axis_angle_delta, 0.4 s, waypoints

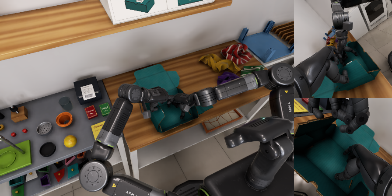R 505 26 17, -5 16 -99, 96 28 0, 53, tips 15 0 124, 15 91 125, 6 44 73, -10 41 65, -21 40 59. L 498 108 114, 1 -24 -97, -2 97 -24, 29, tips 15 -16 107, 16 -77 107, 6 -44 75, -10 -40 66, -22 -39 60. Base. Camera 96 376 833, 54 -25 -81, -40 -92 1

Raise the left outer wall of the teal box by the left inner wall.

right position: -0.1 0.0 -1.1; rotation: -0.39 -0.85 -0.35 0.3; gripper: 5.1; thumb: 0.0 0.3 0.0; index: 0.0 0.0 0.0; middle: 0.0 0.0 0.0; ring: 0.0 0.0 -0.1; little: 0.0 0.0 0.0
left position: 0.0 5.7 1.6; rotation: 0.98 0.12 -0.12 2.1; gripper: 2.8; thumb: 0.1 0.0 -0.1; index: 0.0 0.0 0.0; middle: 0.0 0.0 0.0; ring: 0.0 -0.1 -0.1; little: 0.0 0.0 0.0
base: 0.0 0.0 0.0
